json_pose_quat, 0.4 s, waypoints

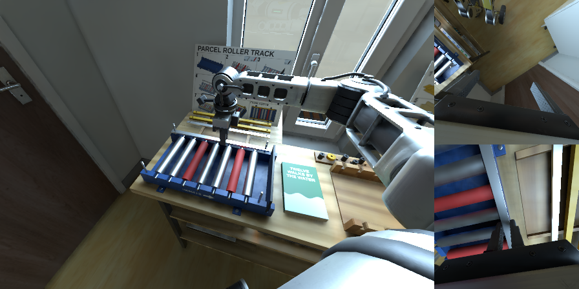R 502 -222 66, -1 0 -100, 77 -64 0, 15. L 360 329 340, 0 0 -100, 0 100 0, 110. Base. Head -23 44. Camera 116 -32 449, 67 -28 -69, -39 -92 0
{"right": {"position": [0.502, -0.222, 0.066], "rotation": [0.001, -0.905, -0.426, 0.002], "gripper": 0.015}, "left": {"position": [0.360, 0.329, 0.340], "rotation": [0.000, 0.000, 1.000, 0.000], "gripper": 0.110}, "base": [0.000, 0.000, 0.000], "head": [-0.400, 0.760]}

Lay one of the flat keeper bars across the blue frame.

{"right": {"position": [0.502, -0.221, 0.057], "rotation": [0.001, -0.905, -0.426, 0.001], "gripper": 0.000}, "head": [-0.387, 0.759]}
